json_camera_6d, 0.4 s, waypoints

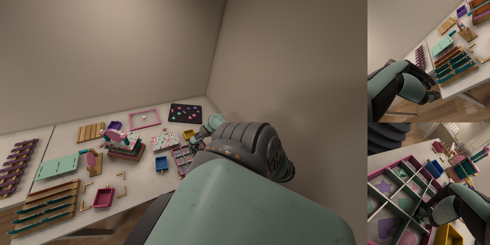R 57 141 690, -5 66 75, -95 19 -24, 3, tips 13 28 104, 13 50 106, 5 36 61. L -489 335 261, -6 66 75, 59 62 -51, 14, tips 13 -26 105, 17 -52 106, 3 -52 106. Base. Head -59 46. Camera 638, 5 -66 -75
{"right": {"position": [0.057, 0.141, 0.690], "rotation": [0.299, 0.726, -0.620, -0.953, 0.191, -0.236], "gripper": 0.003, "thumb": [0.013, 0.028, 0.104], "index": [0.013, 0.050, 0.106], "middle": [0.005, 0.036, 0.061]}, "left": {"position": [-0.489, 0.335, 0.261], "rotation": [0.803, -0.414, 0.428, 0.593, 0.623, -0.510], "gripper": 0.014, "thumb": [0.013, -0.026, 0.105], "index": [0.017, -0.052, 0.106], "middle": [0.003, -0.052, 0.106]}, "base": [0.000, 0.000, 0.000], "head": [-1.024, 0.810]}

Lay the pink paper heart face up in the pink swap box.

{"right": {"position": [0.057, 0.089, 0.676], "rotation": [0.225, 0.738, -0.636, -0.973, 0.136, -0.186], "gripper": 0.008, "thumb": [0.013, 0.024, 0.104], "index": [0.013, 0.055, 0.106], "middle": [0.005, 0.036, 0.063]}, "left": {"position": [-0.489, 0.335, 0.261], "rotation": [0.803, -0.414, 0.428, 0.593, 0.623, -0.511], "gripper": 0.014, "thumb": [0.013, -0.026, 0.105], "index": [0.017, -0.053, 0.106], "middle": [0.003, -0.052, 0.106]}, "base": [0.000, 0.000, 0.000], "head": [-1.023, 0.810]}
